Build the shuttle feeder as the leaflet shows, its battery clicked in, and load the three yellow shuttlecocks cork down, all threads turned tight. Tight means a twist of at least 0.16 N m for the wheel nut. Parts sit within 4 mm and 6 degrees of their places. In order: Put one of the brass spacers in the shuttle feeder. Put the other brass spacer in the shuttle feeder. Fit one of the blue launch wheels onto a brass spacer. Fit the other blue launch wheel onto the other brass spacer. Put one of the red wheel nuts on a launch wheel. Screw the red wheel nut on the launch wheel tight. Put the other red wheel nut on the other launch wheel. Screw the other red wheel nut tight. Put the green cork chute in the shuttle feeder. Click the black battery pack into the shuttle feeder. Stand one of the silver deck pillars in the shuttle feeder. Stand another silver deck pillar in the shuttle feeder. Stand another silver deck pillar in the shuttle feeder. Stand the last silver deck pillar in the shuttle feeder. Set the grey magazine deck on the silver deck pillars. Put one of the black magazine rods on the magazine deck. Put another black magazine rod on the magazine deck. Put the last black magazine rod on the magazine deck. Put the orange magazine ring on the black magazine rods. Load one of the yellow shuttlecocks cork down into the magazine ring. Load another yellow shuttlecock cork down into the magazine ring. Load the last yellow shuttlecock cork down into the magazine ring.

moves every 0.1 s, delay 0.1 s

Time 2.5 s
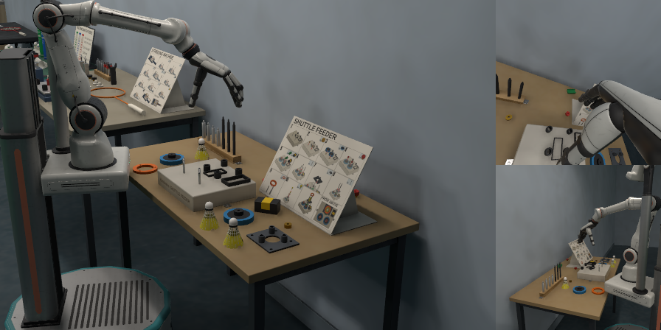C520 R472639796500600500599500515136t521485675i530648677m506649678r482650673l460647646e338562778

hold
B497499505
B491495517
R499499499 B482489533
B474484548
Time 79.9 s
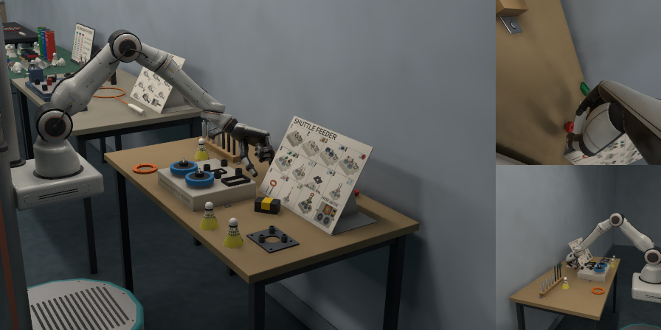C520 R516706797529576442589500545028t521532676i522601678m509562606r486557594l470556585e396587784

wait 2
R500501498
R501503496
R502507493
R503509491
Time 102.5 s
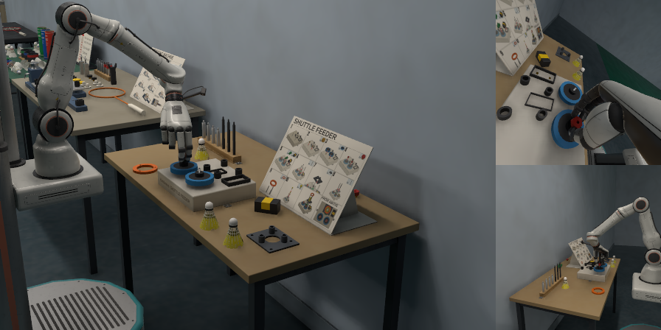C520 R444685782499600500519500402021t521546676i534588677m509589678r486557591l470556582e359563772

Rt502517495i499492498m499490497r500500496l501501496
R500499499500503500500r500500496
R500500499500508500500r500501496l500501497
R500500499500516500500m500491496r500501496l500501497
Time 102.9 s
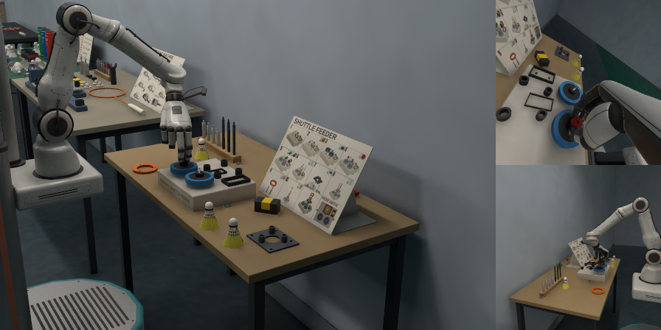C520 R444685782500600500513500401021t521546676i534587677m508588678r486557586l470557577e360563772

R500500500500526500500
R500500500500535500500t501517495r499501496l500501497
R500500499500541500500
R499500499501544500500
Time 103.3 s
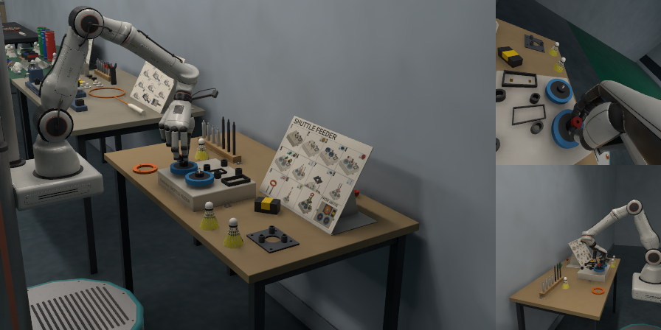C520 R444685782500600500465500406021t521546676i534587678m509589678r486559581l469558574e371568776

R499500499501545500500i498493498r500502498l500501499
R499500500501545501500
R499500500501545501500
R499500500501544500500
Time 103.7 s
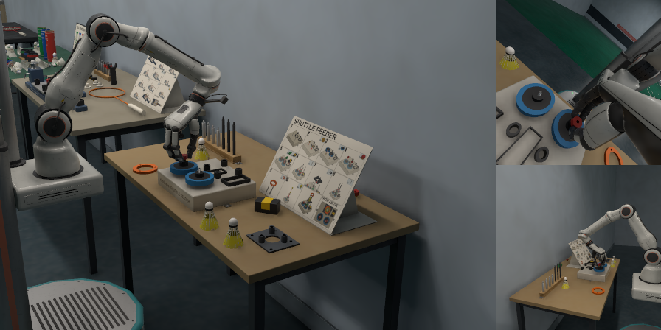C520 R444685782500600499414500450021t522546676i534588678m509589678r486560580l469560573e383574774

R498500500501544500500
R498500500502542500500
R499499500502539500500
R498499501501531499500
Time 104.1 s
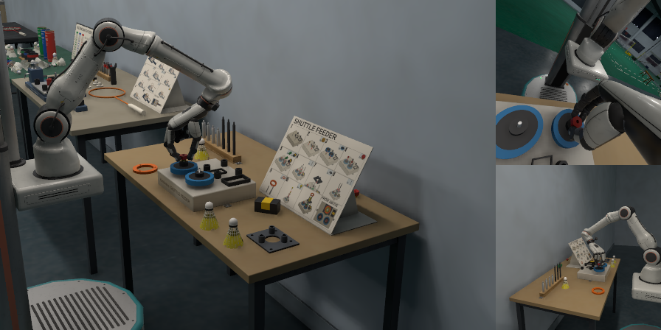C520 R444685782499600499401500511021t522546676i534587678m509588677r486560580l469560573e387575768

R498499501501522499500
R498499501502513499500t500509498i499496499m500496499
Rt500501500i500499500m500499500
R499498501501498499500t500499500i500501500m500501500
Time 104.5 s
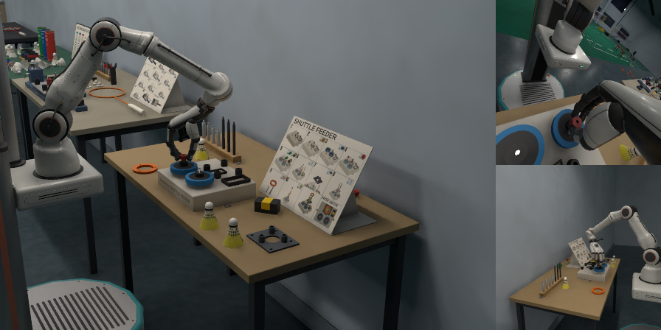C520 R444685782500600500406500534022t523545676i534588678m509588678r486560580l469560573e386574765

R499499501500491500500i500502500m500502500
R499499501500483500500t499499500i500503500m500503500
R499500500500473500500t499498500i500503500m500503500
R499500500500463499500t499493500i500507500m500507500r500498503l500499502
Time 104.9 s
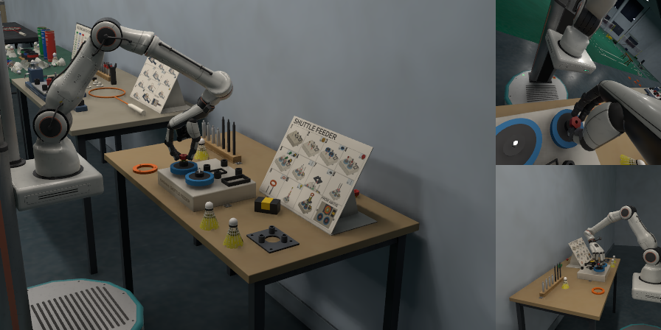C520 R444685782500600500401500511027t523542677i534591678m509591678r486560580l469560573e386575768

R499500500500453499500r500497509l501497507
R499499500499447500500t499495500r500498508l500498505
R500499499498446500500l501497505
R500499499498446500500r500500503l501498504
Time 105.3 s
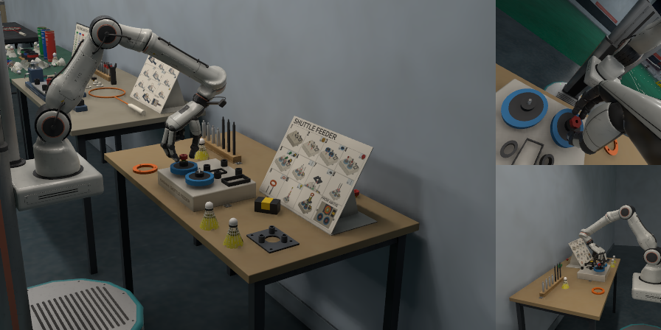C520 R444685782500600501419501442040t522536677i534597678m509597678r486558588l469557579e381573775

R499498500499445500500r500500503l501498504
R499498500499445500500r500500503l501500503
R500498500499445499500r500500503l500500502
R500498500499445499500r500500503l500501502
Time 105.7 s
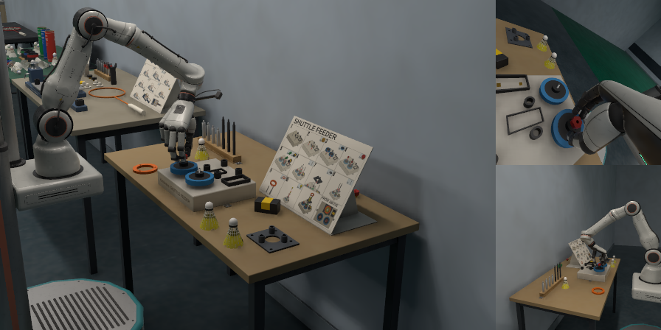C520 R444685782499600501485501401040t522536677i534597678m509597678r486557592l470555583e366566775

R499498500499445499500
R499498500499446499500t500502500i500499500
R499498500499446499500t500507498i499497499m500497499r500500498l501500499
R499498500500450499500t500502500i500499500m500499500r499500500l501500500
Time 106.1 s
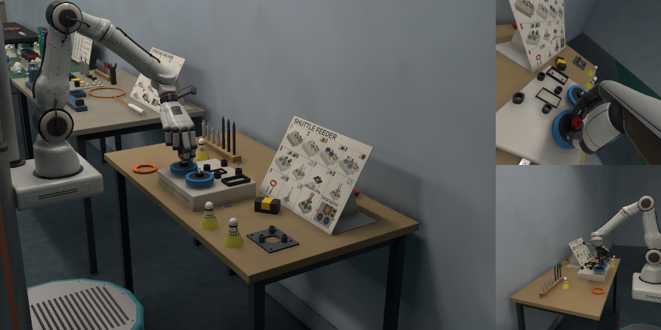C520 R444685782499600500554501416039t522537677i534596678m509597678r486557594l470556584e352561768

R498499500500457499500t500507498i499497499m500497499r500500498l500500499
R498499500500467498500t500498501i500500501m500500501r500500501l500500501
R499498500500477498500t500502501i500496501m500496501
R499498500500485499500t500505501i500492500m500492500
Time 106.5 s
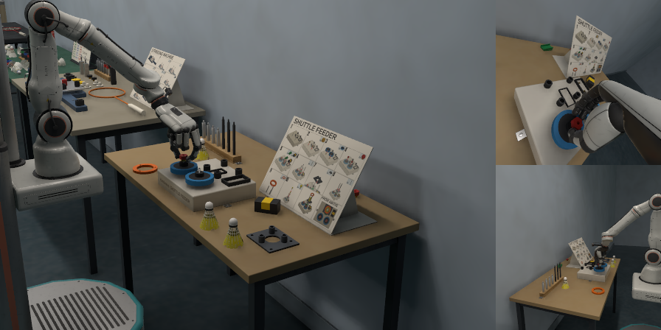C520 R444685782499600500592501461033t521540676i533594678m509594678r486557594l470555584e335559759

R499500499t500501500i500498500m500499500
Rt500507499i500496499m500497499r500500498l500500499
Rt501513496i499495498m500495497r500500496l501500496
R500500500t501519495i499491498m500491497r500500496l501501496
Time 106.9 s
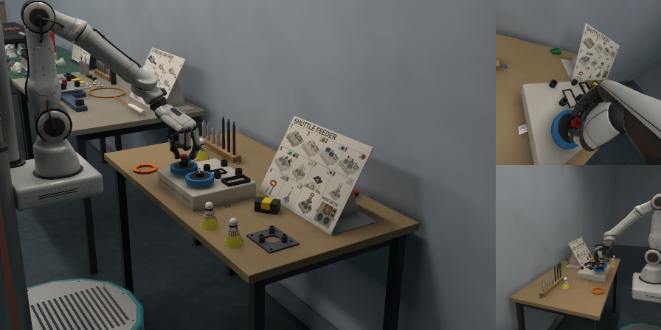C520 R444685782499600500594501466023t522544676i533588677m509589677r486557592l470555583e334559758

Rr500500496l501501496
Rm499493498r500500496l501501496
R500500500500502500500t501517495i499494498r500500496
R500500500500508500500r500501496l500501497
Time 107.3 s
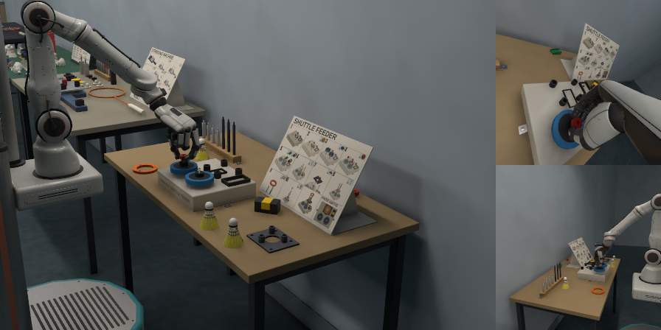C520 R443685782500600500594500465021t522545676i533586678m508588677r486557587l470557578e334559758

R501500499500516500500r500501496l500501497
R501500499500526500500t501515496r500501496l500501497
R501500499500536500500t501517495r499501496l500501497
R501500499499545501500
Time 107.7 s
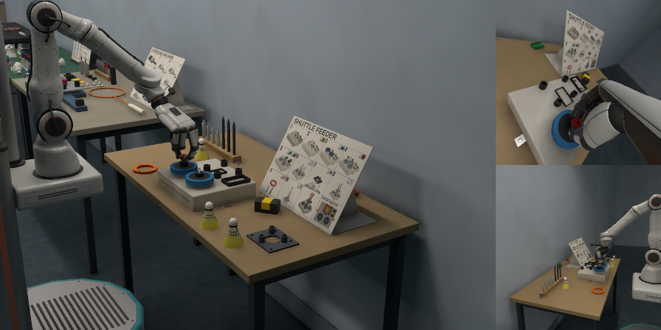C520 R444685782501600501574500433021t522545676i533586677m508588677r486558582l470558574e342559762

R500500499499550501500r499502498l500501498
R500500499500552501500
R500500499500553501500
R500500499500553502500r500502499
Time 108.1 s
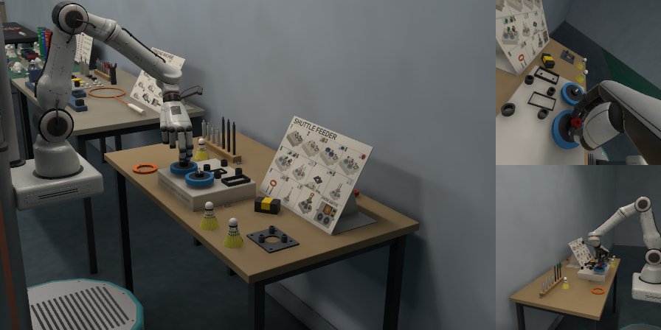C520 R444685782501600500506500400021t522545676i533586677m508588677r486560580l469559572e361563773

R499500499500553502500
R499500500501553501500
R499500500501554501500
R499500500501553501500
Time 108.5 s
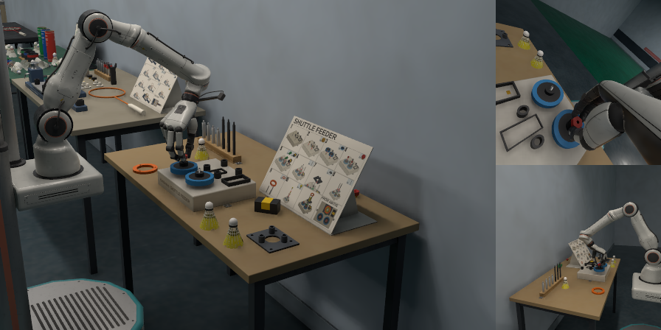C520 R444685782501600499431500427021t522546676i533587677m508589677r486561579l469559572e378571776

R498500500501552501500
R498500500502552500500
R498500500502548500500
R498499500502541500500
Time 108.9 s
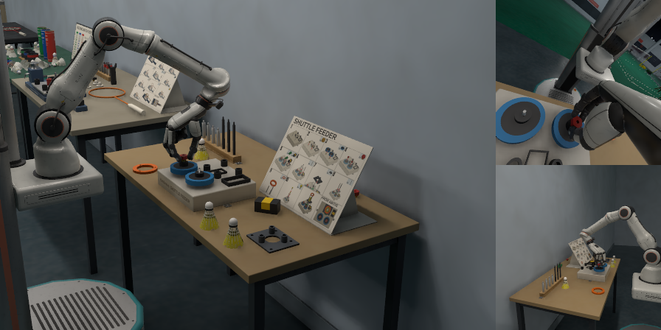C520 R444685782500600499401500488021t523546676i534587677m508588677r486561579l469559572e386575772

R498500501502532500500
R498499501502522499500
R498499501501512499500t499509498i499496499m500496499
R498499502501505499500t500501500i500499500m500499500
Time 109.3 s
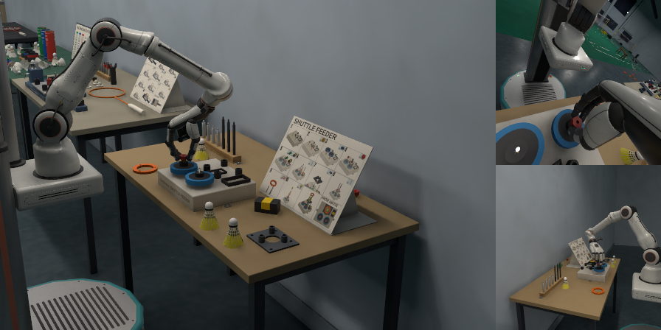C520 R444685781499600499406500533021t523545676i533587678m508588677r486561579l469559572e386574765

R499499502501498499500t500499500i500501500m500501500
R499499501501491499500t500499500i500502500m500502500
R499499501500482499500t499499500i500502500m500503500
R499500500500472500500t499498500i500503500m500504500
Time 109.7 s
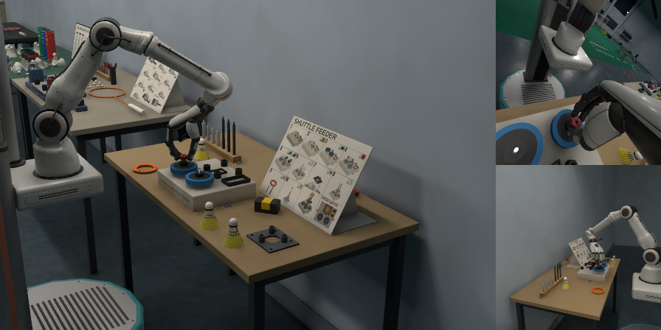C520 R444685782500600500404500526025t524543677i534589678m508590677r486561579l469559572e386574765

R499500500500463500500t499493499i500507500m500506500r500499502l500499502
R499500499500454500500t498492499m500505500r500500505l501497508
R499499500499447499500t499495500r500498506l500499506
R500499500499445499500m501502500r500495506l501499503
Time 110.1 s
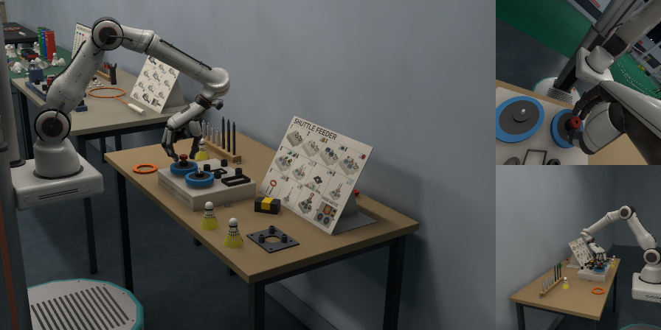C520 R444685782500600502409501459040t522535676i534596678m508596677r486560584l469557578e383574773

R500499500498445500500r500497507l501498504
R500499499498445500500r500499507l501498504
R499499500499445499500
R499498500499445499500r500500503l501500502
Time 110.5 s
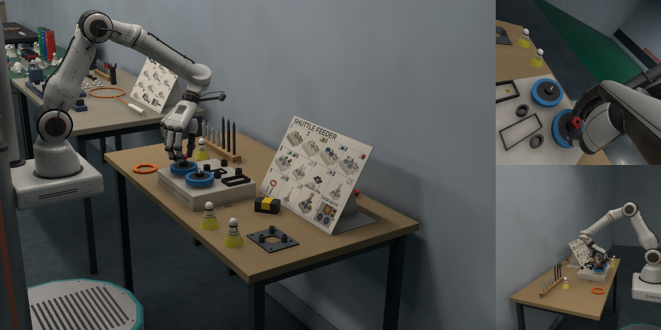C520 R444685782500600501457501410040t522535677i534597678m509597677r486557592l469555582e375570776

R499498500499446499500l501500502
R499498500499446499500
R499498500499446499500t499501500
R499498500499446499500t500505499i500498500m499498500r500500499l500501500
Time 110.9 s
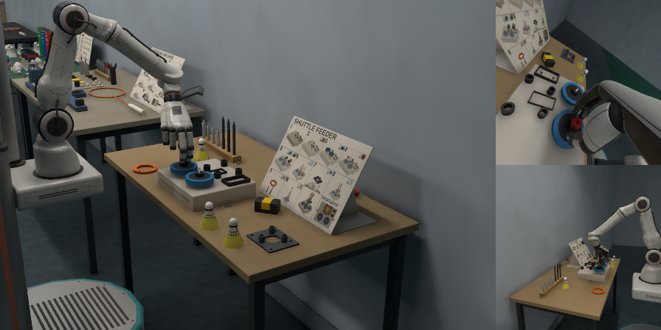C520 R444685782499600501544501410040t522536677i534597678m509597677r486557594l470555584e352561768

R499499500500449499500t500502500i500499500m500499500r500501500l500500501
R498499500500456499500t500503500i500499500m500499500r500500499l500501500
R498499501500466499500t500507498i499497499m500497499r500501496l500501497
R499498501500476499500t500503500i500496500m500497500r500499500l501500500
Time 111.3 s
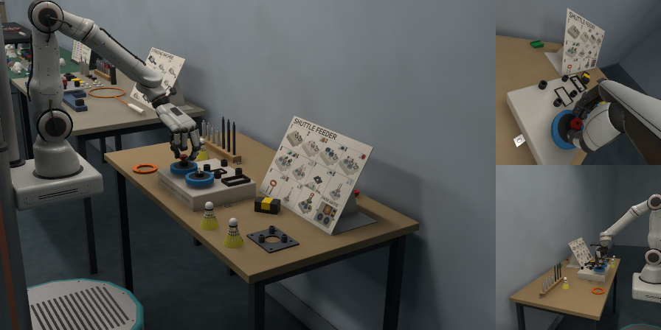C520 R444685782499600500587501450036t522539676i534595678m509596677r486557593l470556584e339559761

R499499500500486498500t500506501i500491501m500492501r500500501
R499500500500493499500t500496501i500490501m500490501
Rt500499500i500501500m500501500
R500500500t500505497i500503498m500502498r500500498l500500498
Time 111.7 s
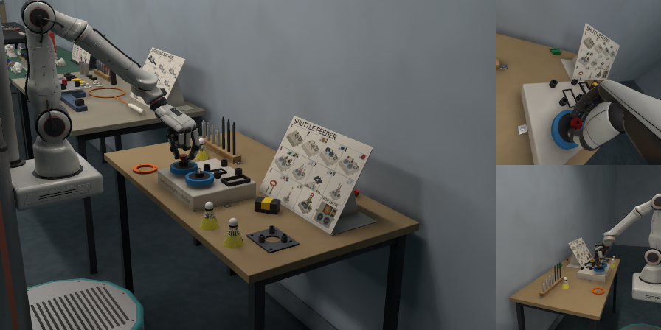C520 R444685782499600500594501467026t522540677i534587679m509588678r486557593l470555584e334559758

Rt501514496i499500497m500499497r500500496l500500496
Rt501520495i499491497m499490497r500500496l501500496
Ri499491499r500500496l501501496
R501499499500503499500r500500496l501501496
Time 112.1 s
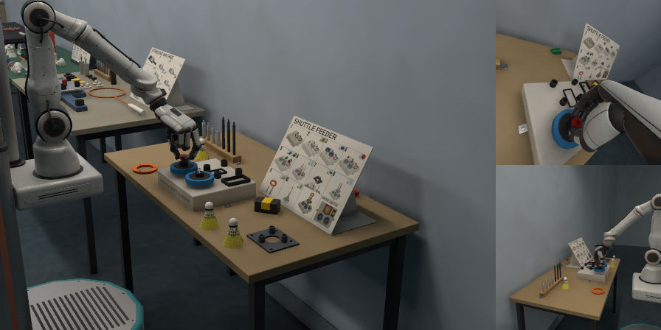C520 R443685782499600500594500467021t522545675i533587676m509589677r486557589l470556580e334559758

R501499499500508500500i499494499m500493498r500500496
R500500499500516500500t502518495r500501496l500501497
R500500499500526500500r499501496l500501497
R501500499500536500500r499501496l500501497
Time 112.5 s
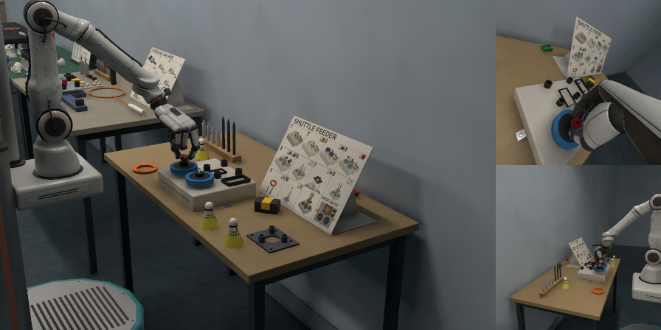C520 R443685782500600500584500445021t522545676i533586677m509588677r486558584l470557576e338559760

R501500500500545501500
R501500500500551501500t500517495r500502498l500501498
R500500499499553501500
R500500499499553502500
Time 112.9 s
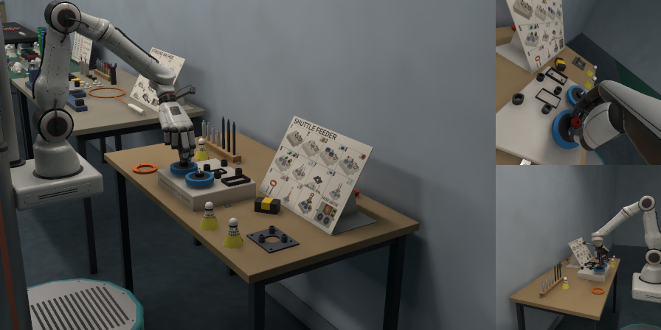C520 R444685782501600500526500403021t522545676i533586677m509588677r486559581l469559573e356562770

R500500499500553502500t501517495r499502498l500501499
R499500499501554501500
R499500499501554501500
R499500499501553501500
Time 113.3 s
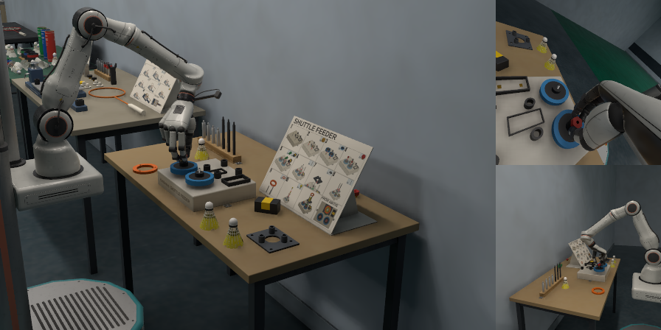C520 R444685782501600500448501415021t522546676i533587678m509588677r485561579l469560572e375569776

R499500500501553501500
R498500500501552501500
R498500500501551501500
R498500500502549500500
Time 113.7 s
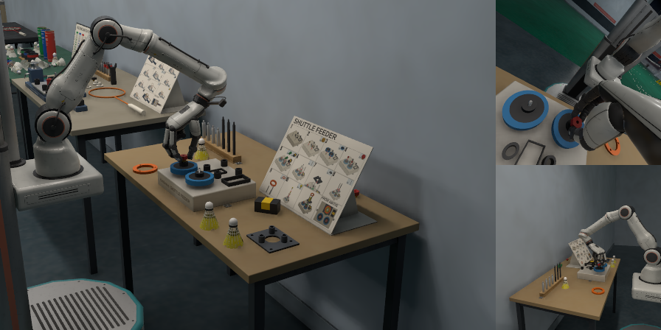C520 R444685782500600498402500479020t523546676i534587678m509588677r485561579l469560572e386575772

R498500500502542499500
R498500501502532499500
R499500501502522500500
R499499501501512499500t499509498i499496499m500496499
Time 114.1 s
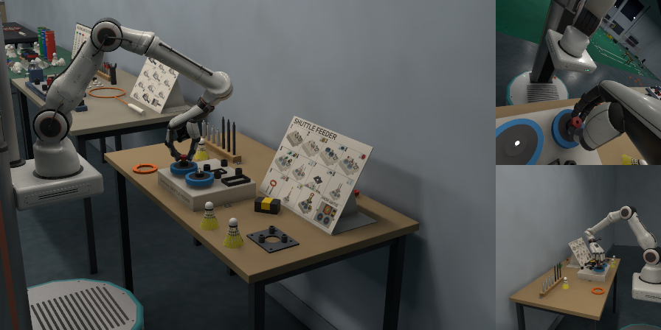C520 R444685782499600499404499530020t523546676i534587678m509588677r485561579l469560572e386575765

R498499501501504499500t500501500i500499500m500499500
R498499501501498499500t500499500i500501500m500501500
R499499501501491499500t500499500i500502500m500502500
R499499501500483499500t499499500i500503500m500503500
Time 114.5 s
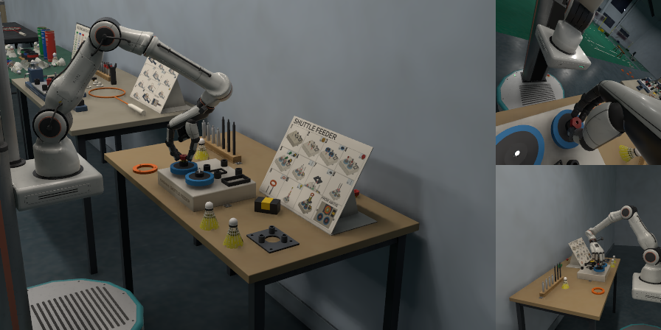C520 R444685782500600500404500529024t523543676i534589678m509589678r485561579l469560572e386574765

R499500500500473500500t499498500i500503500m500503500
R499500500500463500500t499493500i500507500m500506500r500499502l500499502
R499500500500453500500t498492500m500506500r500497509l501497508
R499499500499448499500t499495500r500499507l501498505
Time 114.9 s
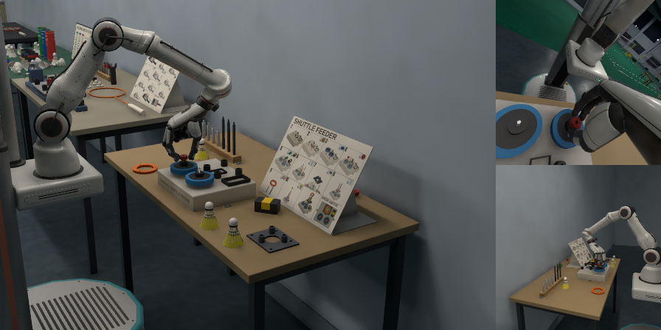C520 R444685782500600502403500478037t522537677i534595678m509595678r486559583l469558575e385575771

R500499500498446499500i500502500r500499504l501498508
R500499500498445500500r500500503l501499506
R500499500499445500500
R499499500499446500500r500500503
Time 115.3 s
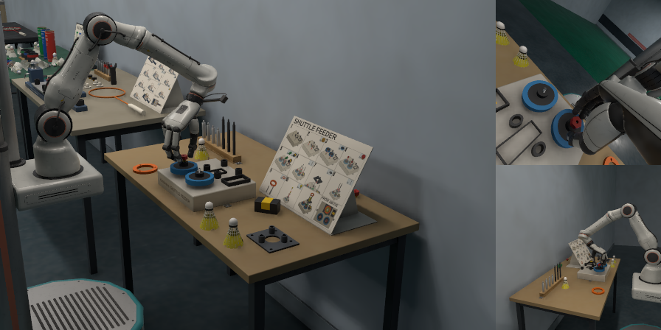C520 R444685782500600501448501415041t522535677i534597678m509597678r486558589l469556583e375569776

R499498500499446499500r500500503l501500501
R499498500499446499500r500500503
R499498500499446499500
R499498500499445499500t500501500r500499502
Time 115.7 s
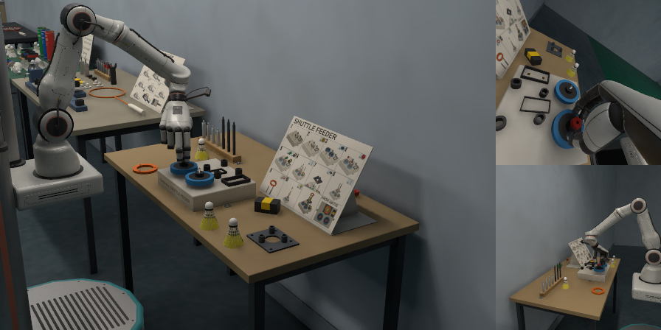C520 R444685782499600501525501403041t522535677i534597678m509597678r486558592l470556584e357562771

R499498500500446499500t500505499i500498500m500498500r500499500l500500499
R499499500500450499500t500502500i500499500m500499500r500499501l500500501
R498499500500457499500t500503500i500499500m500499500l501500500
R498499501500466498500t500507499i499497499m500497499r500501497l501500497
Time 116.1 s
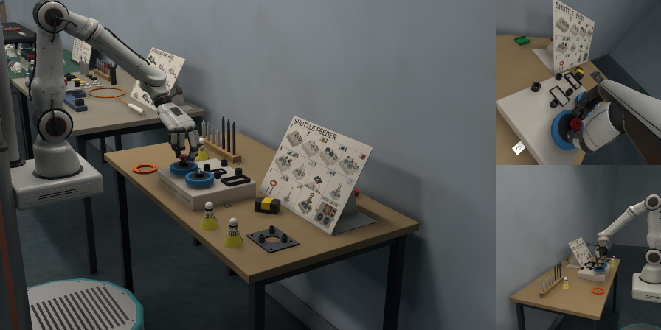C520 R444685782498600500583501445036t522538676i534596678m509596678r486557593l470556585e340559761

R499498500500476498500t500502500i500496500m500496500r500500501l501500500
R499499500500485499500t499506500i500491500m500491500r500500501l500500501
R499500500t499497501i500491501m500490501
R499501500t500502500i500501500m500499500
